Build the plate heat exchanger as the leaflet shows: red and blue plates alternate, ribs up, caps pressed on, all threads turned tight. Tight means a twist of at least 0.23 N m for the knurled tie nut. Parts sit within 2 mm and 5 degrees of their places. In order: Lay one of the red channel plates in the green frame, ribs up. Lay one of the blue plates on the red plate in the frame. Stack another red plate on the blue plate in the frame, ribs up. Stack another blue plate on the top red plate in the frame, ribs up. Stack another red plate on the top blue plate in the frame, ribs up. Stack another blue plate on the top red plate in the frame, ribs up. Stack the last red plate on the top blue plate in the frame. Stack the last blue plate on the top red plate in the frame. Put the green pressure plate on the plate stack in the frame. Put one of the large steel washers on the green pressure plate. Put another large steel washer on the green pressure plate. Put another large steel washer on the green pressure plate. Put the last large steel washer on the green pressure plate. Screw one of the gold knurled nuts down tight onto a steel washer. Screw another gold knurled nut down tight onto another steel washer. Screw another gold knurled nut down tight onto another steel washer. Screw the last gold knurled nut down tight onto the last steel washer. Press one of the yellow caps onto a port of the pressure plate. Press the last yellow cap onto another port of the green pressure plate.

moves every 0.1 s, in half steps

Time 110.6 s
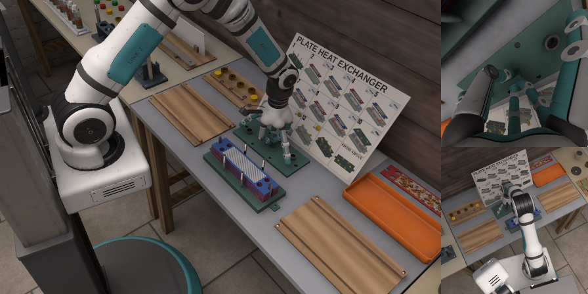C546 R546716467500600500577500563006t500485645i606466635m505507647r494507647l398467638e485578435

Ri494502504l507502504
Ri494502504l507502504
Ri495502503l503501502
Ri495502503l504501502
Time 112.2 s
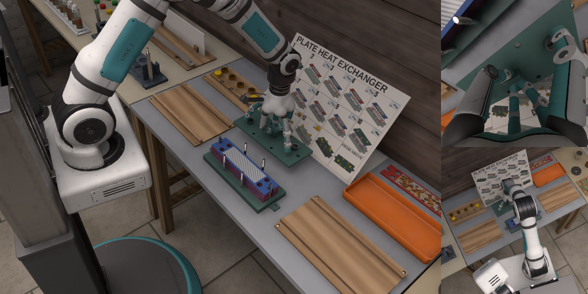C546 R545702466500600500577500563006t500485645i590471644m505507647r494507647l410471645e479572431

R482434475
R474442461
R464454447500502500500
R455468432
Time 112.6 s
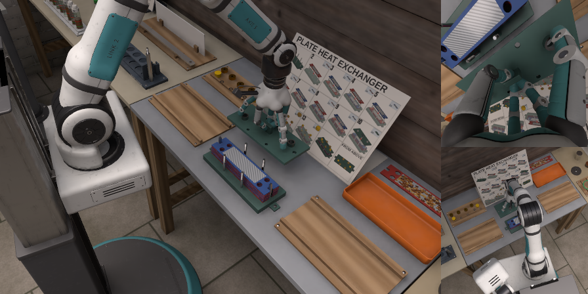C546 R540692459501600500578499563006t500485645i590471644m505507647r494507647l410471645e469564425

R446480422500502502500
R443490419500504502500
R448494426
R456496436
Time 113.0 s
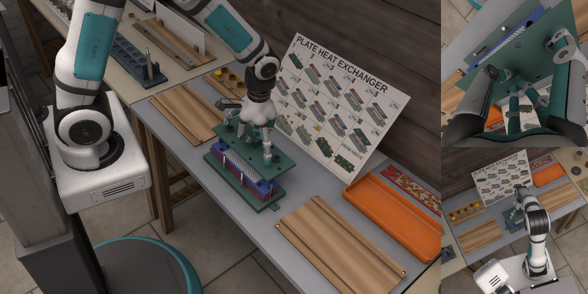C546 R527691440500600501579499561006t500485645i590471644m505507647r494507647l410471645e459558416

R466498452498502500500
R478504472
R490504486
Ri499500501m483475477
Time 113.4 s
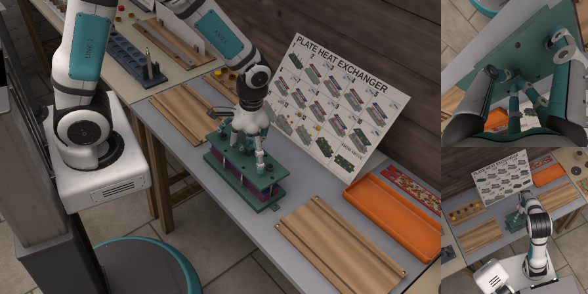C546 R523692435501600500579500561006t500485645i590471644m505507647r494507647l410471645e455556414

hold
hold
hold
hold
R498496500
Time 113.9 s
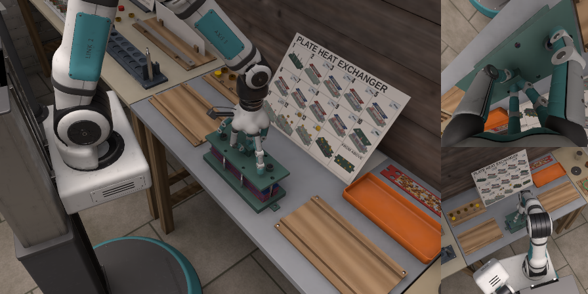C546 R523692435500600500579500561006t500485645i589471645m505507647r494507647l410471645e455556414

hold
hold
hold
R498496500
R498500502500498500500
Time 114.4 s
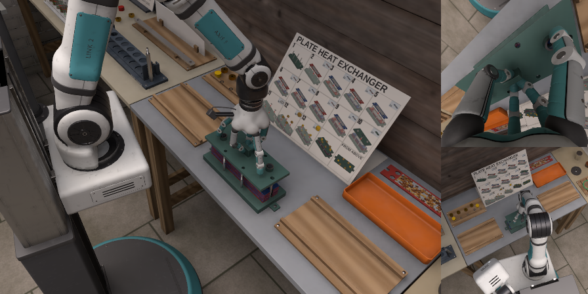C546 R523693435500600500579500561006t500485645i589471645m505507647r494507647l410471645e455557414

R496504501500496500500
R496504499
R498504500
R498504500
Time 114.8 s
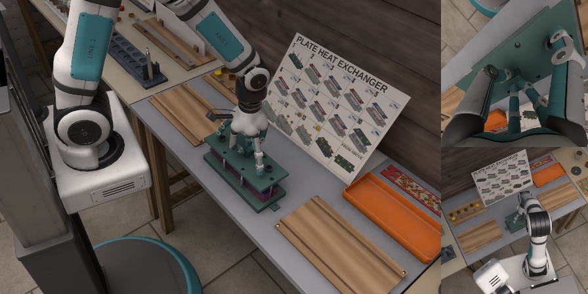C546 R523695436500600500578500562006t500485645i589471645m505507647r494507647l410471645e457557415

R498504498
R498504498t499527480r516479480
R500504498
R498504498
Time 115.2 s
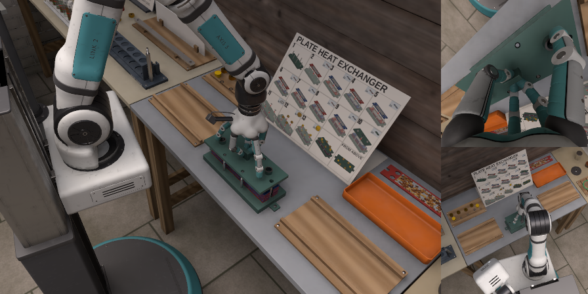C546 R523697436500600500578500562006t500485645i589471645m505507647r494507647l410471645e459558415

R498502498
hold
hold
R500504498
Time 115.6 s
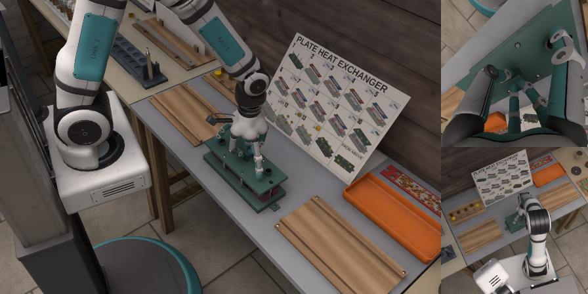C546 R523698436500600500578500562006t500485645i589471645m505507647r494507647l410471645e459558415

R500514498
R498516498
R498516498t499521486m486480483r513484486
R498508498t500507496m495493495r504494496
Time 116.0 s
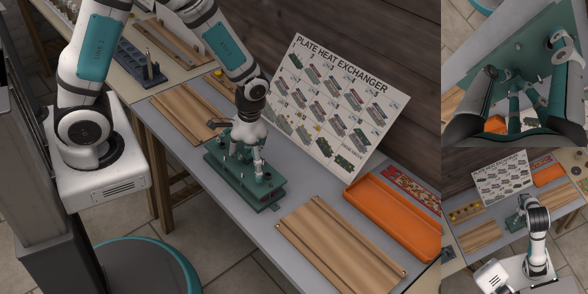C546 R523702436500600500578500562006t500485645i590471645m505507647r494507647l410471645e463559416

Rt500499500m500501500r500501500
hold
Rm500501500r500501500
Rt500500499m500500499r500500499
Rt500498499m501502499r499502499
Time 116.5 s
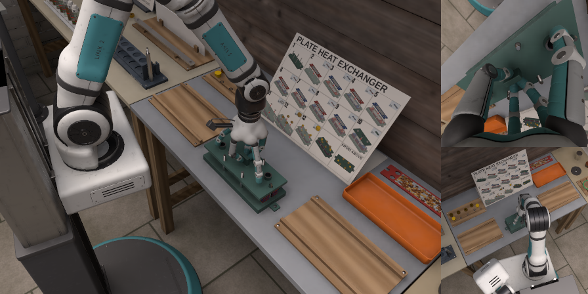C546 R523702436500600500578500562011t500483646i590470645m507509647r492509648l410471645e463560416

Rt500492500i505499497m504506499r496506499l492498496
Rt500491501i511497494m506508500r495508500l487496492
Rt500494501i519494488r496507500l487496492
Rt500499501i515495490l487496491
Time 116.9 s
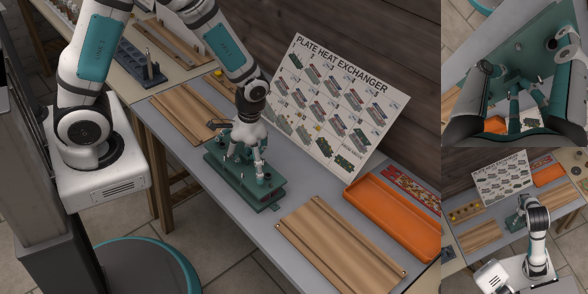C546 R523703436500600500578500562026t500475646i600468640m511515647r488515647l400468639e463560417

Rt500502501i512496490
Rt500503501i507498494l493497495
Rt500503500l494498495
Rt500503500l495498496
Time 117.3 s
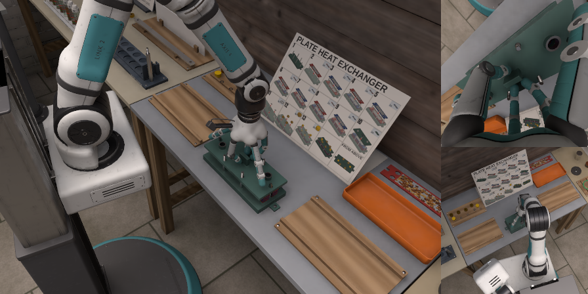C546 R523703436500600500578500562027t500477647i612463630m513517647r488517647l390464632e463560417

hold
R498490500
R498478500
R498466498
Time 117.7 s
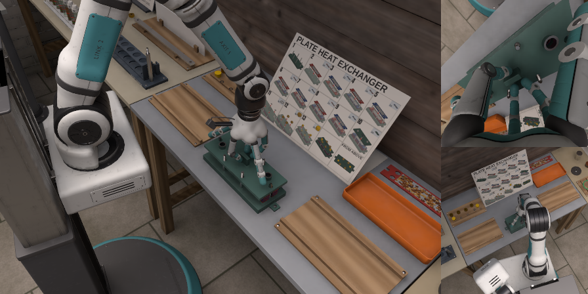C546 R523700436500600500578500562026t500479647i613463629m513517647r488517647l387463629e461559416

R498458498
R498462498
R500472498
R500486498
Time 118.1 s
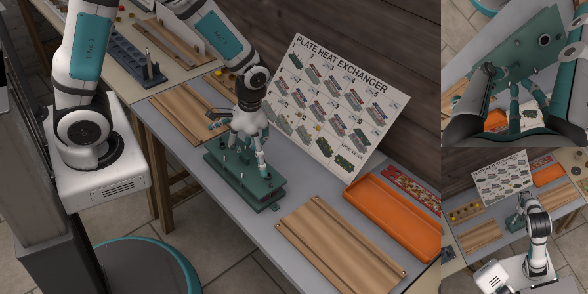C546 R523693436501600500578500562026t500479647i613463629m513517647r488517647l387463629e456557414

hold
hold
Rt500499500
Rt500490503m506508503r494508503
Rt500468507m519526507r481526507
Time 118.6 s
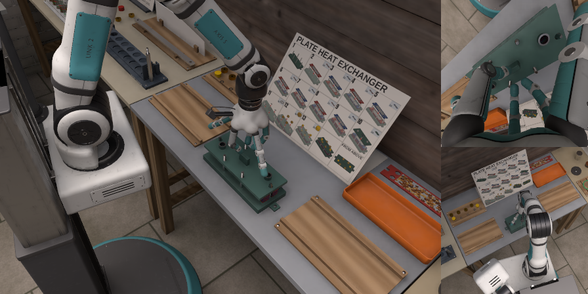C546 R523693436500600500578500562029t500477647i613463629m513518647r487518647l387463629e455557414

Rt500447504m530542504r470541504
Rt500446498m532544499r469543499
Rt500461493m525535493r475535493
Rt500478494
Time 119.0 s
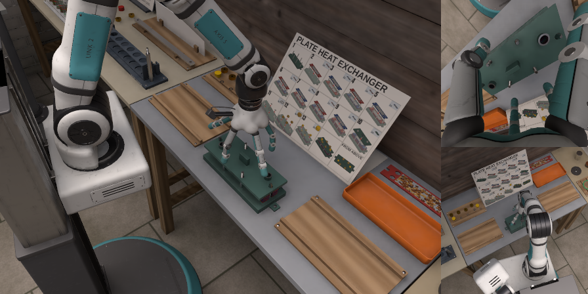C546 R523693436500600500578500562142t500419650i613463629m546563651r455563651l387463629e455557414

hold
hold
hold
R498490500t500504500m499499500r501499500
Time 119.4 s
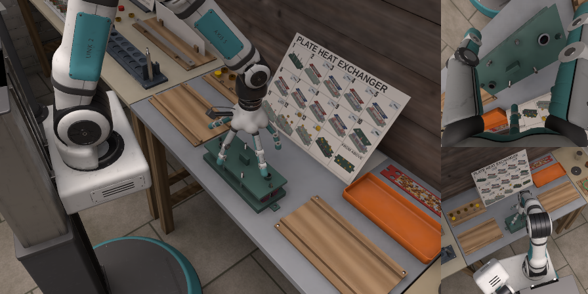C546 R523693436500600500578500562158t500409647i613463629m553572647r448572646l387463629e455557414

R498482502500498500500t500507500m497496500r503495500
R498474510500494500500t500510500m495493500r505493500
R498468522500492500500t500511500m494492500r506491500
R498470538502486500500t500510500m494492500r506491500
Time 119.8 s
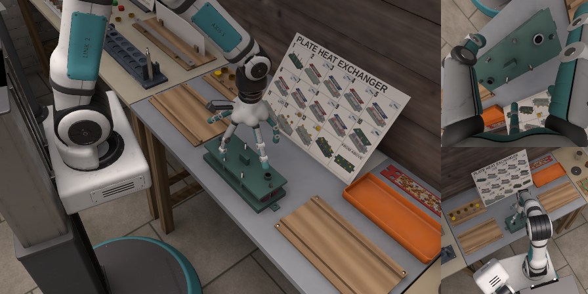C546 R523687439501600500576500565146t500419647i613463629m548566647r453565647l387463629e452555414

R494478550502480500500t500507500m494492500r506491500
R495486556502478498500t500505500m494491500r507491500
R494490558502478498500t500505500m494491500r507491500
R494496558502476500500t500506500m494491500r507491500
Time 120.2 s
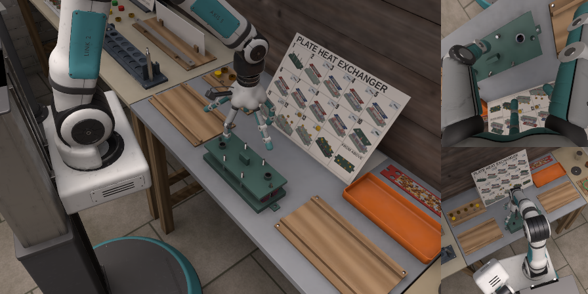C546 R522684451501600501565499576123t500428647i613463629m540556647r460554647l387463629e451556416

R494498558500476500500t500507500m494491500r507491500
R494498558502478498500t500508500m493491500r507491500
R494498558502478498500t500508500m493491500r507490500
R494498558502478500500t500508500m493491500r507490500
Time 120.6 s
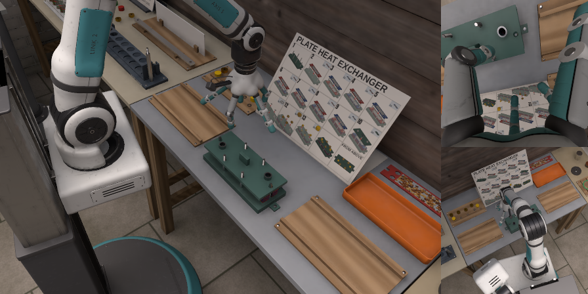C546 R521684464502600501550498587100t500437647i613463629m533545647r468544647l387463629e453557421

R495500556502478500500t500508500m493491500r507490498
R495500556502476500500t500508500m493490496r507490494
R494498558502476500500t500509500m493490492r507490490
R492498558502478498500t500510499m493490488r506491488
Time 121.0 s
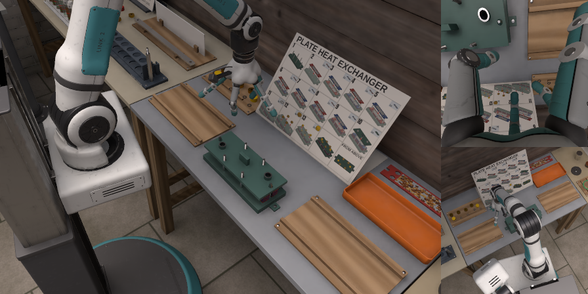C546 R520684478501600502534498594073t500447647i613463629m524534644r477531641l387463629e456559427

R495498556502478498500t500511498m494491489r506492491
R495498556504478501500t500511494m494492493r506492495
R495498556504478501500t500511491m494492497r506491499
R495498556502478500500t500511489m494492499r503495500
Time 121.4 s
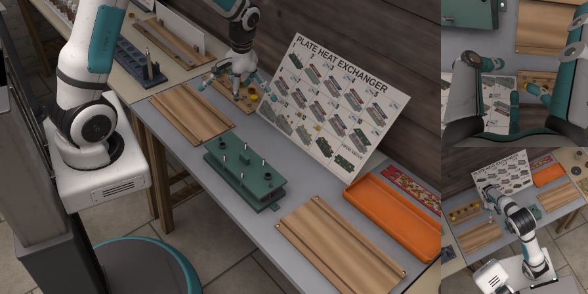C546 R519684489501600503520497598051t500459643i613463629m518524633r483523633l387463629e458561433

R494498558502478500500t500510491m496495499r503496499
R494498558502476500500t500510494m497495499r503496499
R494498558502476498500t500509498m498497500
R495498556502478498500t500507500r502498500
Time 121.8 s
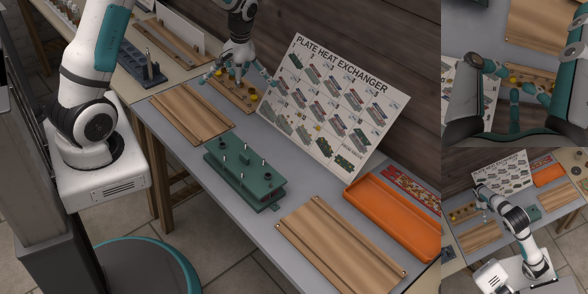C546 R518684504500600504499496600030t500473633i613463629m513517632r488517632l387463629e460565439

R495500556502478500500t500505500m499499500
R494502558502478500500t500501500
R492506558502478500500t500502499i499500501m498498499r502498499l502501501
R495508556502478500500t500501500i500500499m499500500r500499500l501500500
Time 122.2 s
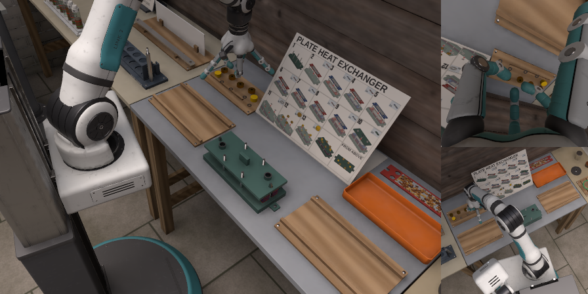C546 R517685518499600505482495598025t500477633i613463629m512516633r489516632l388463630e462569447

R495512556504476501500m499499500
R495518556504476501500t500503499i498501501m499498499r501499499l502501502
R495524556502478500500t500502500i504499497m501500500r500501500l499500499
R496532550502482500500i504499496m501501500
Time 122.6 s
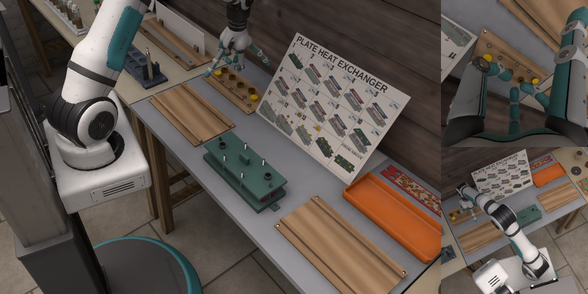C546 R516690531498600505465494594022t500480632i608465633m511514632r489515632l389464631e465577455

R495542542502484500500i506498494r499501501l498499498
R495548528502488500500i504499496l499499499
R498552514502494498500
R499556504502498498500
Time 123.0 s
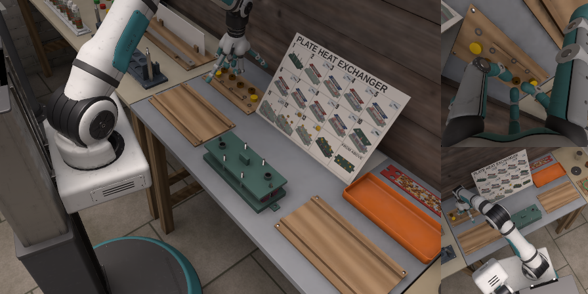C546 R515700538497600506457493590023t500480632i611464631m512516632r489516633l388463629e468584462

R500558500
R500550498
R498542498
R498530498
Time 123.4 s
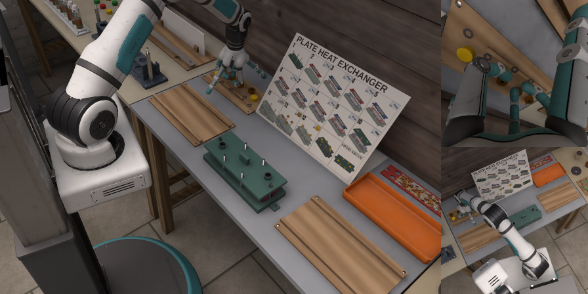C546 R515712538497600506457493590023t500480632i611464631m512516632r489516633l388463629e470590466

R498518498
R501508496
hold
R498498498
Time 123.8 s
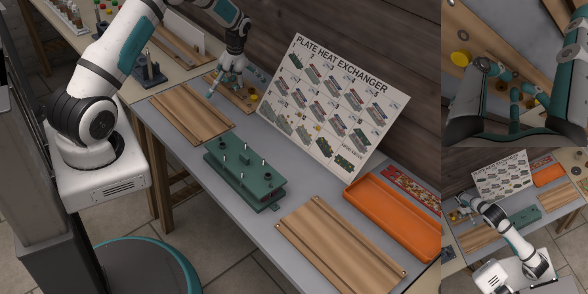C546 R515715538497600506457493590023t500480632i611464631m512516632r489516633l388463629e471591466

hold
hold
hold
R498510498
R496522497
